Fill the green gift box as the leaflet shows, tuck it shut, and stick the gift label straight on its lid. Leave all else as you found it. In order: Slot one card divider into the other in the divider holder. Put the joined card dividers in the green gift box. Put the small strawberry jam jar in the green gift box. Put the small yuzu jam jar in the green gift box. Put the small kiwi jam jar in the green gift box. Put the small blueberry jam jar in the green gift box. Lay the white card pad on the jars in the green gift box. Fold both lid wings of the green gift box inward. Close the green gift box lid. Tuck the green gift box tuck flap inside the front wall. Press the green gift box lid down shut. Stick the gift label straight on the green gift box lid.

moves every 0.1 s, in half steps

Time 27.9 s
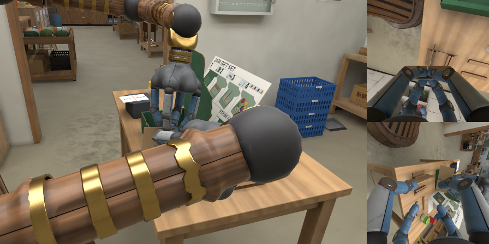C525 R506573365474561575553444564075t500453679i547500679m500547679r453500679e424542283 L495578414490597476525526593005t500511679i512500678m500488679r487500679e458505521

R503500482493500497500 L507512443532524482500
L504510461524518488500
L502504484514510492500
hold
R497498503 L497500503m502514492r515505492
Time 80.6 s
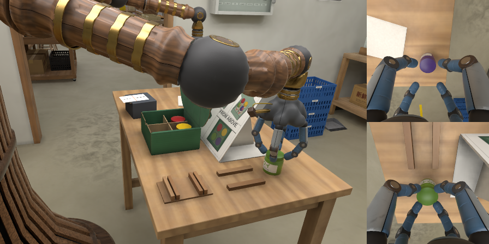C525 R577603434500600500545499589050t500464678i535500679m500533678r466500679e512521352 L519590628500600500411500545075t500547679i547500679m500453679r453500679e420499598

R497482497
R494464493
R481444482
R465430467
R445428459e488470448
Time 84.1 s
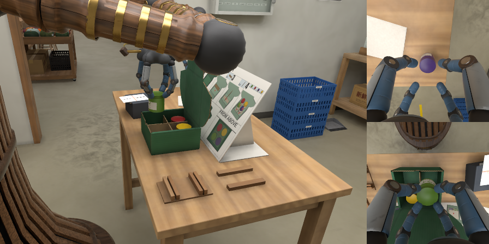C525 R480575485500600500545500589050t500464678i535500679m500533679r466500679e518518389 L519590629500600500411500545075t500547679i547500679m500453679r453500679e420499598

R494532500
R494546498
R498554499
R504550495502500501500e494524489
R510542491
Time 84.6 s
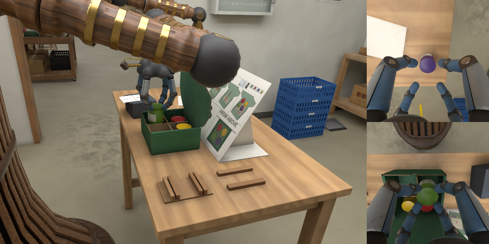C525 R479588485500600500545500589050t500464678i535500679m500533679r466500679e516525388 L519590629500600500411500545075t500547679i547500679m500453679r453500679e420499598

R509540493
R502540494
R496536499
R491532501
R494524500
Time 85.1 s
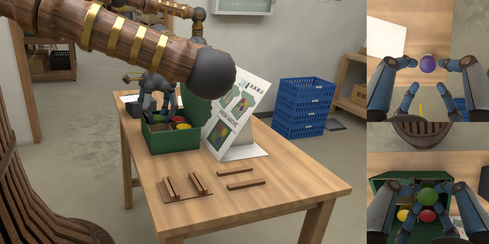C525 R480599484499600500545500589050t500464678i535500679m500533679r466500679e514531386 L519590629500600500411500545075t500547679i547500679m500453679r453500679e420499598

R497516497
R499508497
R499502497t500505498i488500495m500490496r513501495
Rt500502500i496500499m500496499r504500499
Rt500499500i501500500m500501500r499500500
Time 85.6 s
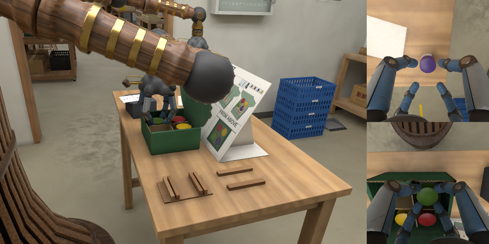C525 R480602484500600500545500589050t500463678i535500679m500533679r466500679e514532385 L519589628500600500411500545075t500547679i547500679m500453679r453500679e420499598

Rt500499500i501500500m500501500r499500500
Rt500498500i502500500m500502500r498500500
hold
R496500499i502500500
Rt500501500e502494505
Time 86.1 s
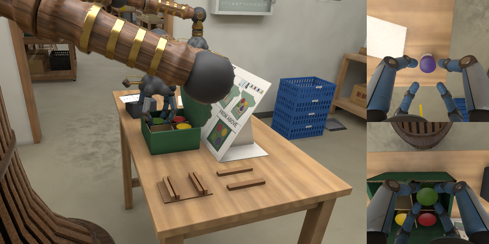C525 R480602484500600500545500589055t500461678i535500679m500535679r463500679e514532385 L519590628500600500411500545075t500547679i547500679m500453679r453500679e420499598

Rt500502499i503500500r500500499
Ri504500500m501501499
hold
Rt500501500i505500501
Rt500502500r501501500
hold
R497500497i506499501m500501501
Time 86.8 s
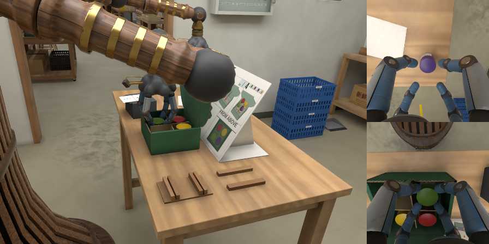C525 R480602484499600500545500589053t500463678i535501678m500536678r463501679e514532385 L519590628500600500411500545075t500547679i547500679m500453679r453500679e420499598

R495500496r501500500
R495500496i506499502
hold
Ri506498502r500499500
Rm500499500
Rt500499500
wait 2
R498500499m500499500
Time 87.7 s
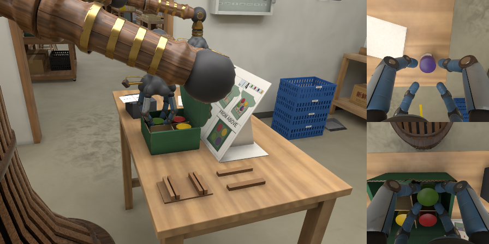C525 R480602484499600500545500589054t500463678i537500679m500537679r463500679e514532385 L519590629500600500411500545075t500547679i547500679m500453679r453500679e420499598

R499500502t500501500
hold
hold
hold
R497486501i505500502m500500499 L499514497
R497472501t500501499 L499532497
